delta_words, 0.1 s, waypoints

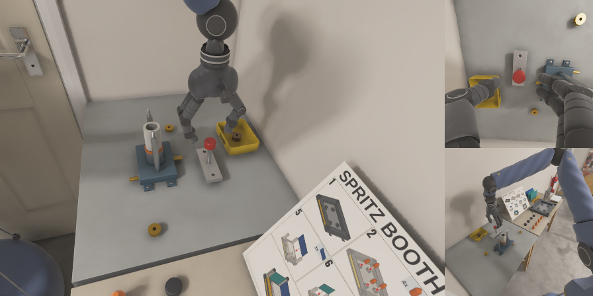R 7 430 529, 1 100 0, -95 1 -30, 71, tips 0 -47 176, 15 46 178, -15 46 178. Base. Camera 578, 6 68 73, 100 -8 0

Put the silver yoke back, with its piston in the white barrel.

R down 30 tipaway 0 close 10t500505500i500495500m500495500 B500500501
